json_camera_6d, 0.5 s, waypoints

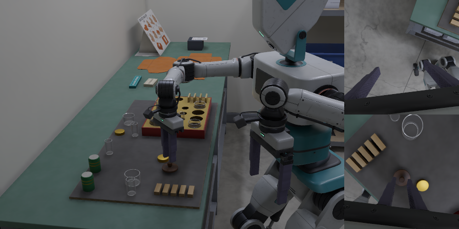R -9 151 1444, 3 91 41, -54 -33 77, 32. L 252 184 1057, 3 91 41, -31 -38 87, 128. Base. Camera 802, -3 -91 -41
{"right": {"position": [-0.009, 0.151, 1.444], "rotation": [-0.840, 0.249, -0.483, -0.542, -0.331, 0.773], "gripper": 0.032}, "left": {"position": [0.252, 0.184, 1.057], "rotation": [-0.949, 0.160, -0.273, -0.314, -0.384, 0.868], "gripper": 0.128}, "base": [0.000, 0.000, 0.000]}

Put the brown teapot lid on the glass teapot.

{"right": {"position": [-0.008, 0.177, 1.457], "rotation": [-0.840, 0.250, -0.483, -0.542, -0.330, 0.773], "gripper": 0.010}, "left": {"position": [0.252, 0.184, 1.057], "rotation": [-0.949, 0.160, -0.273, -0.314, -0.383, 0.868], "gripper": 0.128}, "base": [0.000, 0.000, 0.000]}
